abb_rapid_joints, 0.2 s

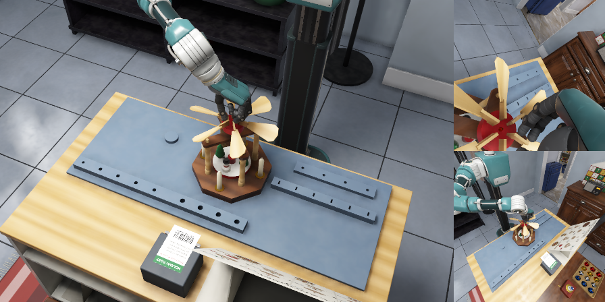R joints 88 39 -90 93 114 -70 -71, 518 -42 1070, 17 -2 -99, -45 89 -10, 12, tips 15 33 125, 24 60 126, 7 61 125, -10 40 66, -21 39 59. Torso joints 795. Base. Camera 1282 280 1948, -58 -25 -78, -41 91 1
MoveAbsJ [87.5,39.3,-89.6,92.8,114.2,-69.6,-71.3], vmax, fine, tool0;
g_MoveTo 12.5;
Set_thumb [14.8,33.2,124.6];
Set_index [24.0,60.5,125.6];
Set_middle [6.8,60.8,124.8];
Set_ring [-10.2,40.4,65.6];
Set_little [-21.2,39.1,59.2];
Set_torso [794.6];
Set_base [0.0,0.0,0.0];

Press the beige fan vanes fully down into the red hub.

MoveAbsJ [89.2,39.8,-90.9,96.7,108.5,-68.2,-69.8], vmax, fine, tool0;
g_MoveTo 12.3;
Set_thumb [14.7,32.5,124.4];
Set_index [23.4,60.8,124.9];
Set_middle [6.8,60.5,124.8];
Set_ring [-10.2,39.9,65.9];
Set_little [-21.5,39.4,58.4];
Set_base [0.1,0.0,0.0];
